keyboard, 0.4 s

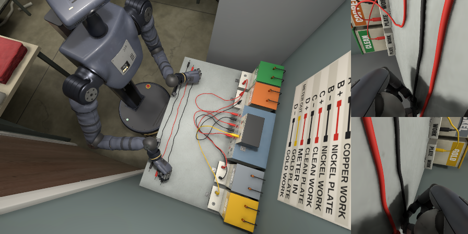R -121 963 -91, -26 57 -78, 95 0 -31, 0, tips 15 38 123, 16 59 125, 7 43 72, -10 40 64, -21 39 57. L 84 963 546, 25 57 78, -95 1 30, 1, tips 15 -35 124, 16 -57 126, 7 -44 73, -10 -40 64, -21 -40 58. Base. Camera 975, -5 97 26, 100 5 0

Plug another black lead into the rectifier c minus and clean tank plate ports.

R> d1 r7 w2 thumb 0 -1 1 middle 0 0 -4 ring 0 0 -4 little 1 1 -2 L> a1 r7 s2 x1 thumb 0 -8 -4 index 1 8 -5 middle 0 0 -2 ring 0 0 -2 little 0 0 -1
